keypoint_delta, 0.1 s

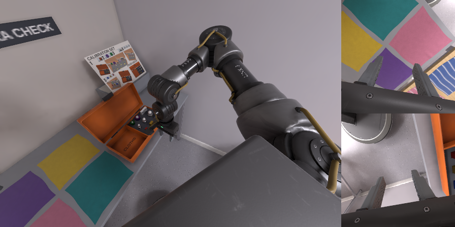R -21 507 301, 0 100 0, -83 0 56, 51. L -506 388 24, 0 100 0, 2 0 -100, 58. Base. Head -30 48. Camera 708, 0 74 67, 100 0 0

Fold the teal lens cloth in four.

R500499498500500500500499500 L500499497500501501500501501 B491500568
